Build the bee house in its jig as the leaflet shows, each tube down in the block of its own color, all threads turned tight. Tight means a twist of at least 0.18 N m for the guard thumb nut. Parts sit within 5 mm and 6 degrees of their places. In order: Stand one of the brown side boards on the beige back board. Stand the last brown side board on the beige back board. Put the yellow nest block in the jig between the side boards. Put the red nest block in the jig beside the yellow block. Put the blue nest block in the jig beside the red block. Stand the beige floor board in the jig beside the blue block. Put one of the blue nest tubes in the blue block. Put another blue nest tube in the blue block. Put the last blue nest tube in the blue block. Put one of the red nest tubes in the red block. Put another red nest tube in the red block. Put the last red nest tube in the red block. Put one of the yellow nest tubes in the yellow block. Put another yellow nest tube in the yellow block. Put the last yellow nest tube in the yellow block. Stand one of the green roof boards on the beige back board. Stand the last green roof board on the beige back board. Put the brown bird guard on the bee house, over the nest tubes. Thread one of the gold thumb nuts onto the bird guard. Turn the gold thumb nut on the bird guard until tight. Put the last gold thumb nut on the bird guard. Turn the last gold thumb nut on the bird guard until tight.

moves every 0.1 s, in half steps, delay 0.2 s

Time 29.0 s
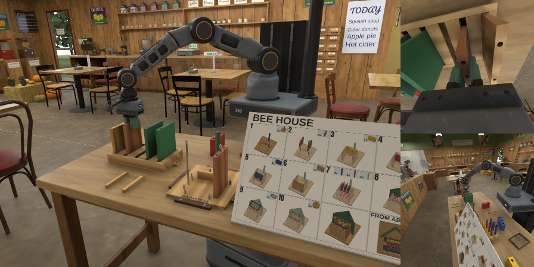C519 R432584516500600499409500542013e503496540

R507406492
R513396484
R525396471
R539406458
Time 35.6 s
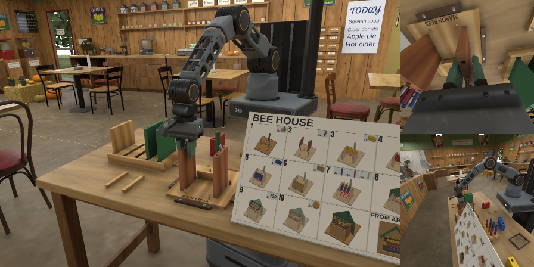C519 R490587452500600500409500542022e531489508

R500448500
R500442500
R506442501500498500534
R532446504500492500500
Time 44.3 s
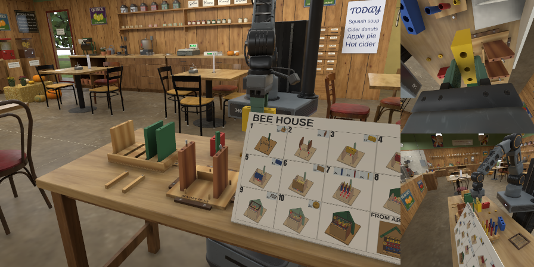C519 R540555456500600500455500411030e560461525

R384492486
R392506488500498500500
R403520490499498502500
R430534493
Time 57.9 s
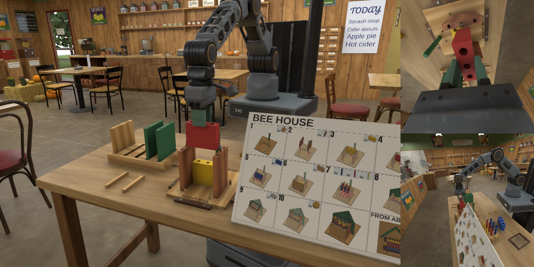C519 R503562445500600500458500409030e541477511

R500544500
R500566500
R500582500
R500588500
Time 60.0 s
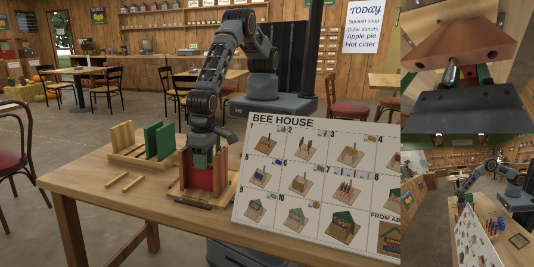C519 R503594446500600500458500409037e536493503

R500444500
R500446500500500500519
R504452505
R516458513500502500500
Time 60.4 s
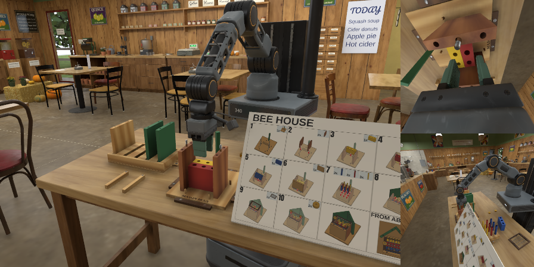C519 R503582446500600500458500409037e538485506

R540472531500506500500
R563486551500508500500
R579500564500510500500
R585506570500510500500
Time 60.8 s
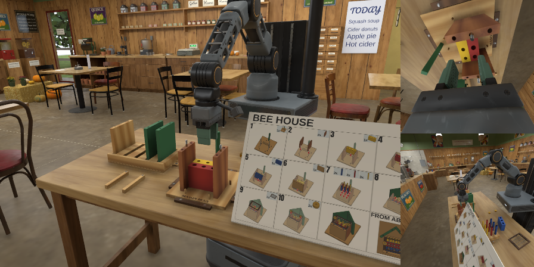C519 R511576452500600500455500411052e543476512

R589512570501510498500
R591514567501510498500
R593514563501512498500
R596514558500512500500
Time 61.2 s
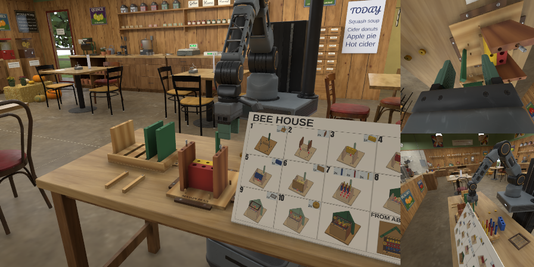C519 R529578466500600500448500414056e552466519

R599514553500510500500
R601514549500510500500
R604514544501512498500
R605514538501512498500
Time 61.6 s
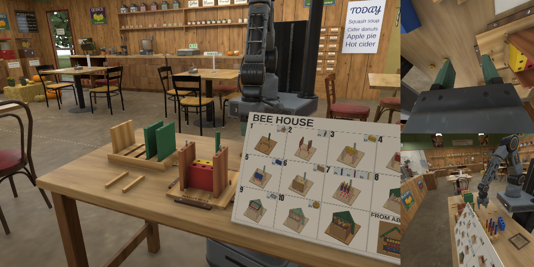C519 R549581477500600499442499419056e561461523

R608516532501510498500
R605518529500510500500
R600524526500510500500
R589530522501508498500
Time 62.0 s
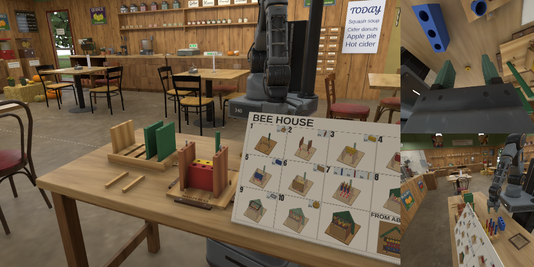C519 R571584485500600500435499424056e571460524

R565534515501506498500
R543534510
R525530505500502500500
R511522501
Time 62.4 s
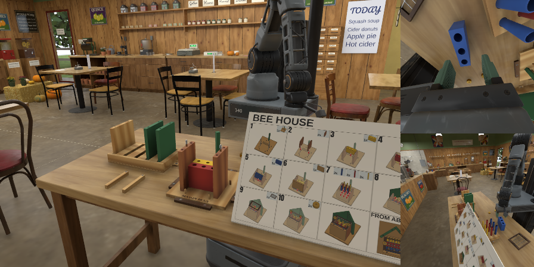C519 R585590488499600500432500427056e578462521

R503514499
R500510500
hold
hold
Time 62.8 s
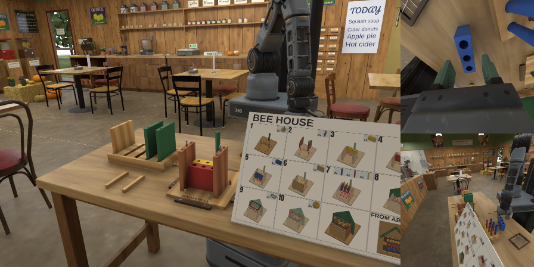C519 R587595489499600500431500427056e581466517

hold
R500512500
R500524500
R500528500
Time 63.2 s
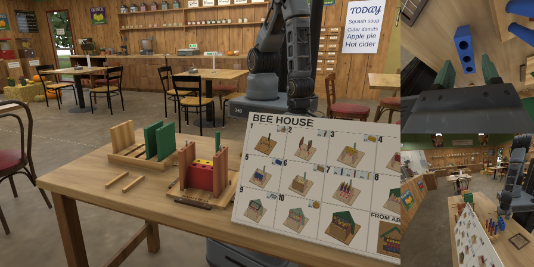C519 R587596489500600500431500427056e582466516

R500522500
R500512500
hold
hold
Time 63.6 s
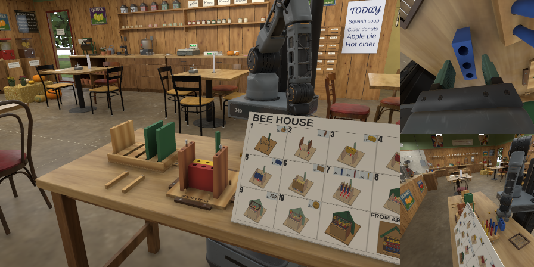C519 R587600489499600500431500427056e582469513

R500500500501500498466
hold
R500500500500500500500
hold
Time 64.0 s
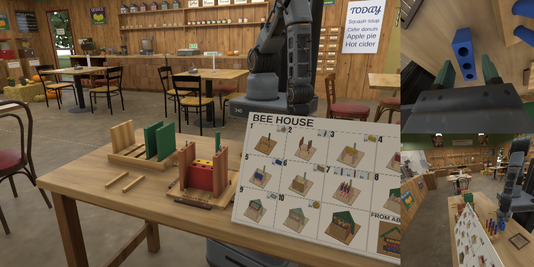C519 R587600489500600500431501427056e582470512

R500500500
hold
hold
hold
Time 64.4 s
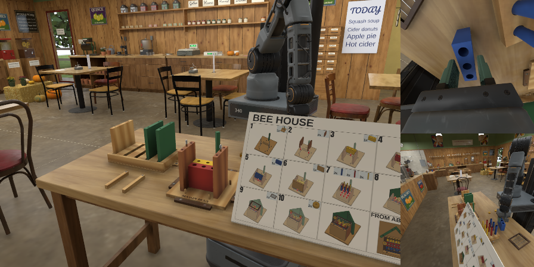C519 R587600489500600500431500427031e582470512

hold
hold
R500486500
R498468499
R494438499
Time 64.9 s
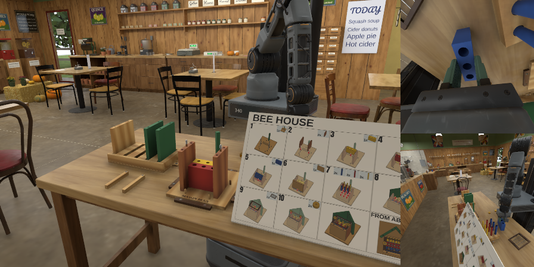C519 R587600489500600500431500427030e582470512

R487416495
R471402491500498500500
R451402484500494500500
R432412478500492500500
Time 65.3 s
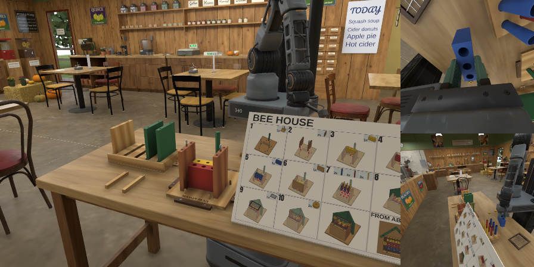C519 R584584488500600500432500427030e578459526

R416428470500492500500
R403446464502492501500
R395460462502490501500
R392468460499490502500
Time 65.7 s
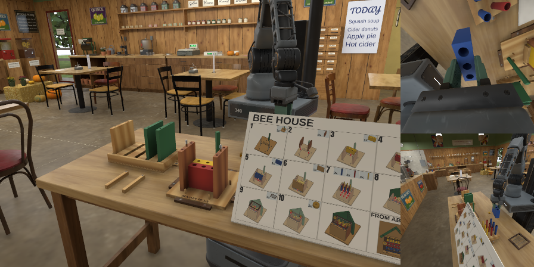C519 R571569483501600500435500424030e572454536

R392472456499490502500
R393474450499490502500
R396474444501488503500
R398474441499488502500
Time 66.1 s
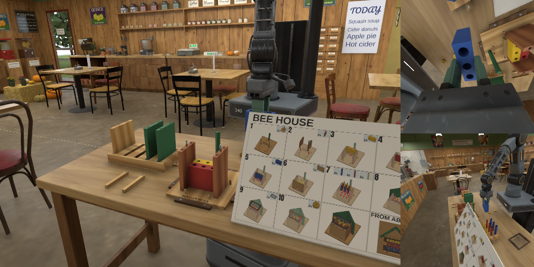C519 R549562475501600500441500419030e565455536

R401474436500490500500
R404476433500490500500
R407476428499490502500
R411478425499490502500
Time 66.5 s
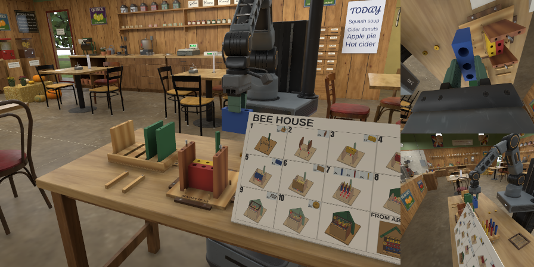C519 R526555461501600500448501414030e555461526

R412484424499490502500
R417500427500490500500
R426516436500490500500
R448530453
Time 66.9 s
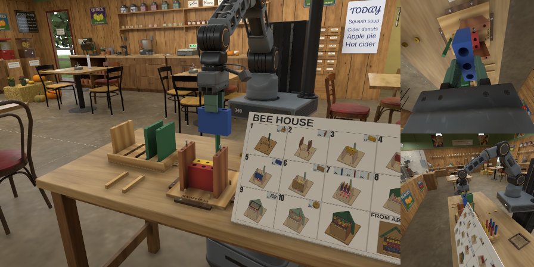C519 R508552446500600501455501411030e545472515

R470538472499496502500
R487536486
R496526495
R498516499
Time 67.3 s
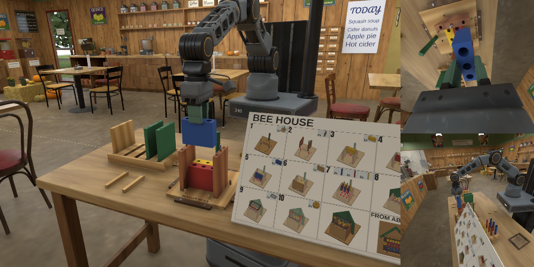C519 R500558439500600501458501409030e540482508

R500510500
R500504500
hold
hold
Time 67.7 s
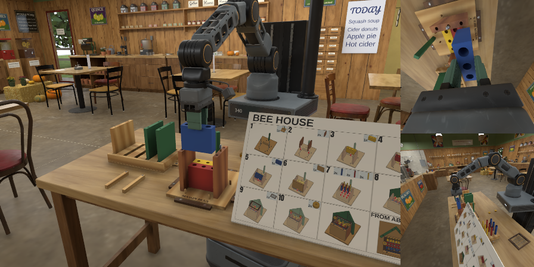C519 R500561439500600500458500409030e539483507

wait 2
R500506500
R502512501497500501500
R502520501
R500524500
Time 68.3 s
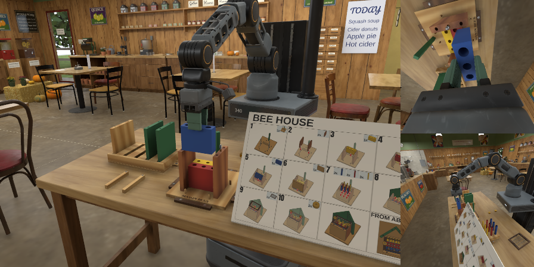C519 R500562439500600500458500409030e539483507

R500544500
R500566500
R500582500
R500586500
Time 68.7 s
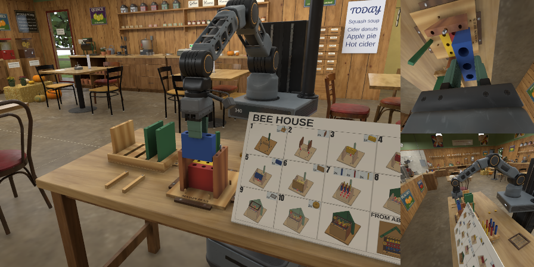C519 R500569439499600499458499409030e539485506

R500580500
R499570502
R499554502500500500500
R501540503
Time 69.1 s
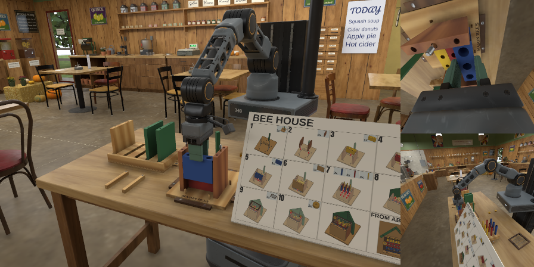C519 R500586438500600499458499409030e536493502

R501526503
R501520503500500500510
R502510501500500500507
hold
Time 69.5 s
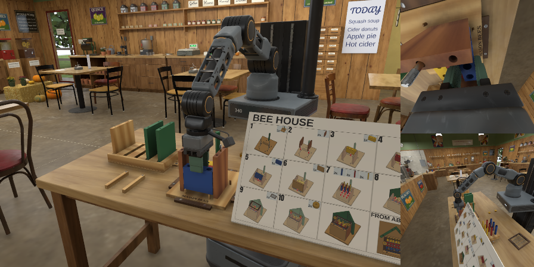C519 R500595439500600499458499409030e535499500

hold
hold
hold
R500486500
R500470500
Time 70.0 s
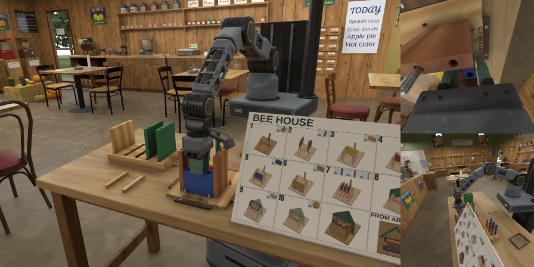C519 R500595439500600499458499409037e535499500

R500456500
R499448502
R498442499
R497442501
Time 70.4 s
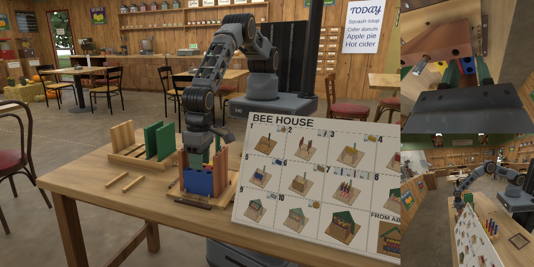C519 R500589439500600499458499409037e536494502

R494440506500504500500
R484440516500510500500
R463448537500520500500
R445464558501530498500
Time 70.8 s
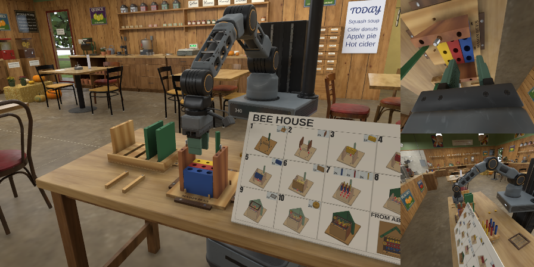C519 R499576440499600499456499410037e537487506

R433480571501538498500
R430490573500540500500
R427498574500540500500
R427504574500542500500
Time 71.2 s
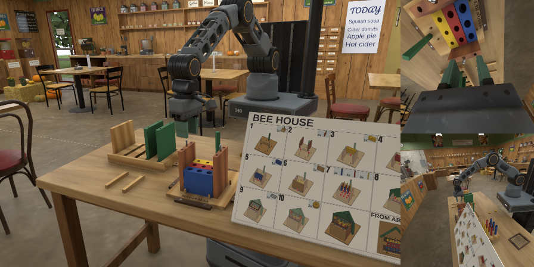C519 R488569452500600499437500422037e532482513

R427506574500542500500
R430506573500540500500
R430504573500540500500
R430504573502540501500
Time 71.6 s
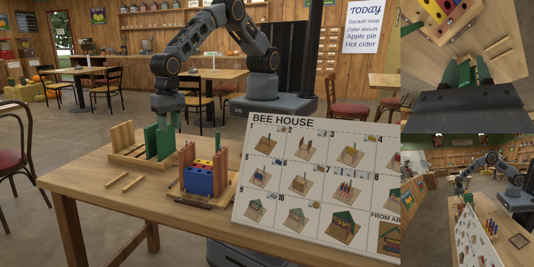C519 R474570465500600499419499441037e527481519

R430504573502540501500
R430506573500540500500
R430506573500540500500
R430506573501540498500
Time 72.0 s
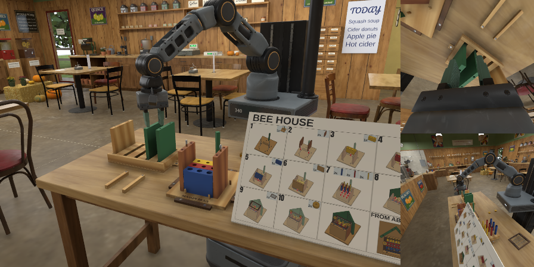C519 R458571482500600499405499470037e518483527

R428504572500540500500
R428506572500540500500
R430506573502540501500
R430506573502540501500
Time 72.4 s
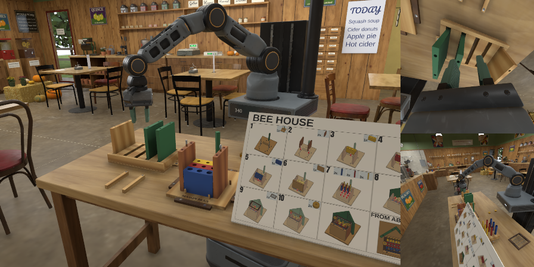C519 R443572498500600499400500499037e510488534

R432508570500538500500
R437510564500536500500
R450512552500530500500
R462512540502522501500
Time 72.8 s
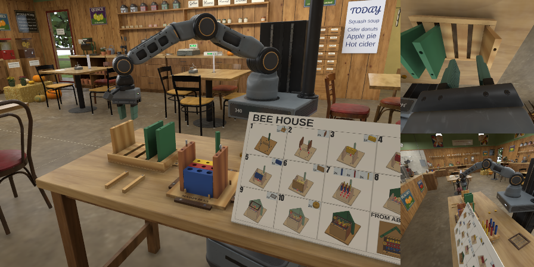C519 R430573511500600500403500524037e505495539

R474512527500514500500
R484512516500508500500
R492510507499504502500
R496508503
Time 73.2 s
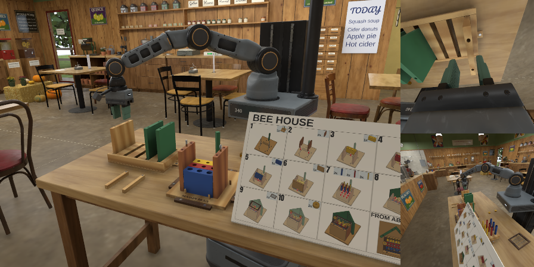C519 R421576520501600499409501541037e499504543

R500504500
R500502500
hold
hold
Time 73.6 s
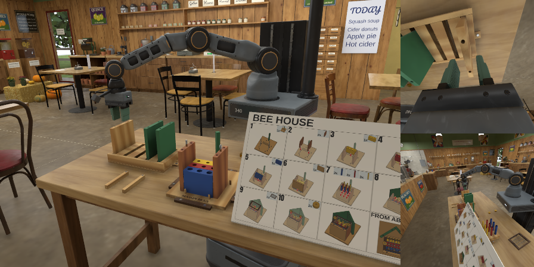C519 R421577521500600499409500542037e499505543

R500514500
R502528501
R502542501501502498500
R500546500
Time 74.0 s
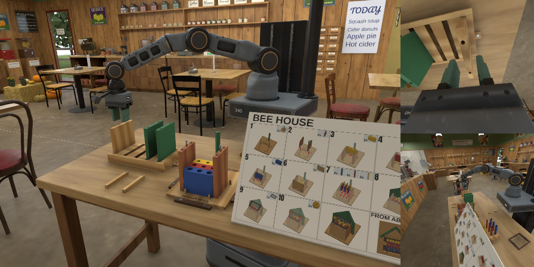C519 R421580521500600499409500542037e499506543

R500542500
R499528497
R501514498
hold
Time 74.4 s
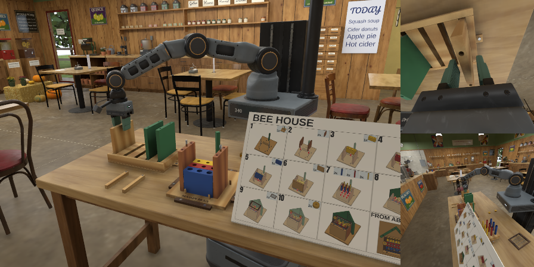C519 R421588521501600500409501542037e497511543

hold
R499498502500500500471
hold
R500500500
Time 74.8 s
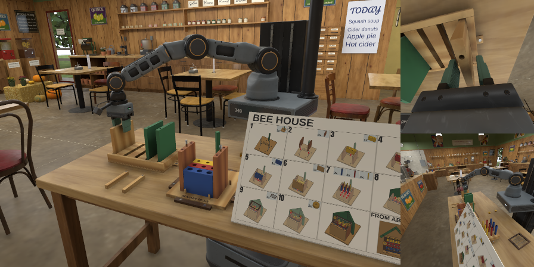C519 R421589521501600500409501542037e497511542

hold
hold
hold
hold
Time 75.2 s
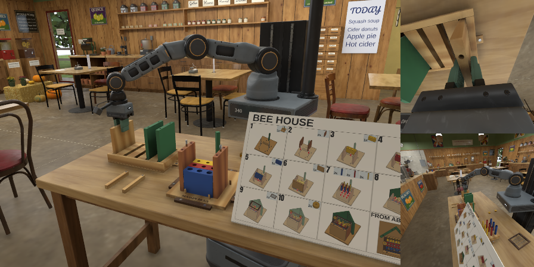C519 R421589521501600500409501542014e497511542

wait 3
R500486500
R500472500
R500456500
R500446500
